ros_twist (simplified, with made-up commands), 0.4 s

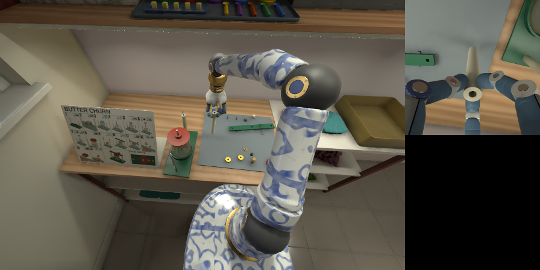R 532 135 191, 0 0 -100, 34 94 0, 13, tips 0 -14 145, 13 7 145, -13 8 145. Base. Camera 13 156 737, 58 4 -81, 7 -100 0

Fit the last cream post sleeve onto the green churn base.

twist: {linear: {x: -0.058, y: 0.034, z: 0.042}, angular: {x: 0.00, y: 0.00, z: 0.00}}
gripper: {position: 0.000}
thumb: {thumb_x: 0.000, thumb_y: 0.000, thumb_z: 0.000}
index: {index_x: 0.000, index_y: 0.000, index_z: 0.000}
middle: {middle_x: 0.000, middle_y: 0.000, middle_z: 0.000}
cmd_vel: {linear: {x: 0.000, y: 0.000}, angular: {z: 0.000}}
